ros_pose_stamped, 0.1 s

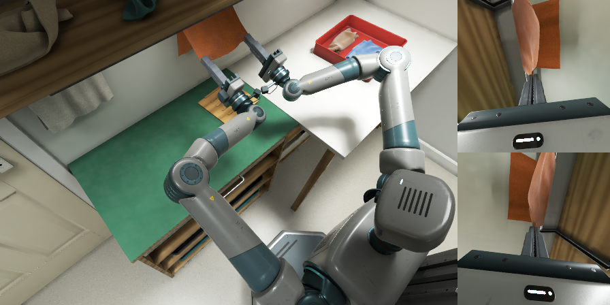R 792 -260 314, 94 0 34, -34 0 94, 2. L 797 -59 318, 94 0 33, 33 0 -94, 2. Base. Camera 202 372 903, 39 -35 -85, -67 -74 0
right_pose: {position: {x: 0.7923, y: -0.2603, z: 0.3138}, orientation: {x: 0.406, y: 0.408, z: 0.578, w: 0.578}}
right_gripper: {position: 0.0019}
left_pose: {position: {x: 0.7968, y: -0.0595, z: 0.3183}, orientation: {x: -0.408, y: 0.409, z: -0.579, w: 0.575}}
left_gripper: {position: 0.0019}
base: {forward: 0.0000, left: 0.0000, turn_left: 0.000}

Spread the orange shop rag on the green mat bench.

right_pose: {position: {x: 0.7573, y: -0.2610, z: 0.3335}, orientation: {x: 0.426, y: 0.430, z: 0.562, w: 0.563}}
right_gripper: {position: 0.0000}
left_pose: {position: {x: 0.7597, y: -0.0587, z: 0.3362}, orientation: {x: -0.430, y: 0.431, z: -0.563, w: 0.559}}
left_gripper: {position: 0.0000}
base: {forward: -0.0001, left: 0.0000, turn_left: 0.000}
